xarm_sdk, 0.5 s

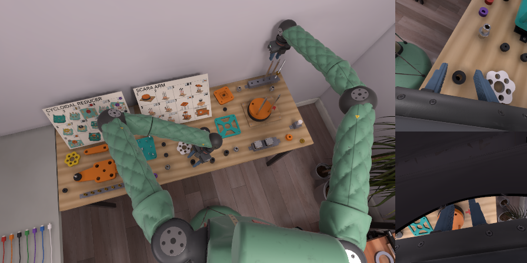R 1059 -188 267, 0 0 -100, 34 -94 1, 28. L 460 236 69, -37 53 -77, 82 57 0, 52. Base. Camera 170 178 1329, 35 3 -94, 8 -100 0
right.set_servo_cartesian([1059.3, -187.5, 266.7, 179.7, 0.0, 19.6])
right.set_gripper_position(218)
left.set_servo_cartesian([460.2, 235.7, 69.1, -179.7, -39.9, 124.2])
left.set_gripper_position(399)
base.move(0.0, 0.0, 0.0)

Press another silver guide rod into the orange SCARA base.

right.set_servo_cartesian([1058.3, -190.6, 215.8, 179.7, 0.0, 19.6])
left.set_servo_cartesian([460.3, 235.7, 69.0, -179.7, -39.9, 124.2])
